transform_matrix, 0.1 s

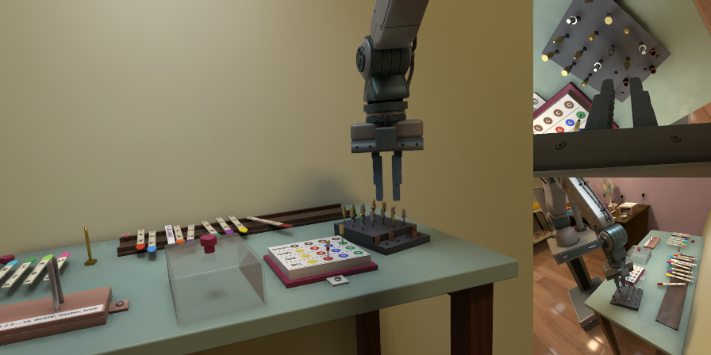R 636 80 88, 0 0 -100, -15 -99 0, 16. Camera -25 176 232, 97 16 -16, 15 -99 -8
matrix: 0.989 -0.150 -0.003 0.636 -0.150 -0.989 -0.002 0.080 -0.003 0.002 -1.000 0.088; gripper: 0.016

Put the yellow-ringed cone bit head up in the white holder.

matrix: 0.992 -0.124 -0.002 0.645 -0.124 -0.992 -0.003 0.068 -0.002 0.004 -1.000 0.079
